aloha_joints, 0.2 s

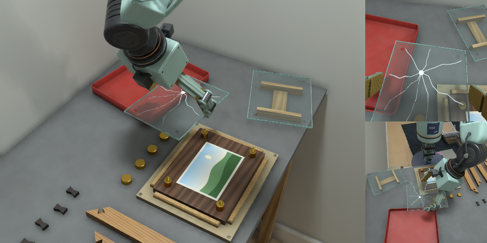R joints 6 54 88 -41 48 -59, 875 -254 91, -8 -48 -87, -99 12 3, 169. Torso joints 168. Camera 456 507 808, 35 -65 -68, -87 -49 2
[0.104, 0.934, 1.535, -0.710, 0.846, -1.038, 0.96, 0.168]

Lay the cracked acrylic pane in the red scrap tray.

[0.128, 0.986, 1.412, -0.701, 0.887, -1.072, 0.91, 0.168]
